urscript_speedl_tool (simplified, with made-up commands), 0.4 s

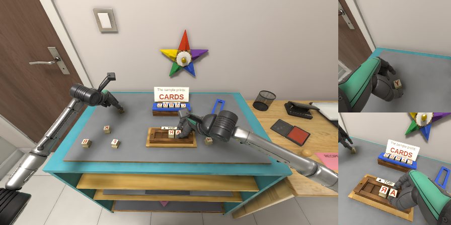R 37 416 324, -46 89 2, 3 -1 100, 7, tips 15 31 124, 15 61 126, 7 45 62, -10 43 55, -22 42 51. L -252 412 495, 38 88 27, 59 0 -81, 28, tips 15 -17 125, 15 -77 126, 7 -44 74, -10 -40 66, -21 -39 60. Base. Head 1 36. Camera 474, 0 69 73, 100 0 0

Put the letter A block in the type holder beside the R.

right: speedl(in_tool([0.000, -0.001, 0.001, 0.00, 0.00, 0.00]), a=5)
right: rq_move(232)
right: set_thumb([-0.003, -0.041, 0.012])
right: set_index([-0.005, 0.038, 0.012])
right: set_middle([0.000, 0.000, 0.000])
right: set_ring([0.000, 0.000, 0.000])
right: set_little([0.000, 0.000, 0.000])
left: speedl(in_tool([-0.018, -0.002, 0.035, 0.00, 0.00, 0.00]), a=5)
left: rq_move(209)
left: set_thumb([0.000, -0.020, 0.000])
left: set_index([0.000, 0.022, 0.000])
left: set_middle([0.000, 0.000, 0.000])
left: set_ring([0.000, 0.000, 0.000])
left: set_little([0.000, 0.000, 0.000])
set_base([0.000, 0.000, 0.000])
set_head([0.00, 0.00])
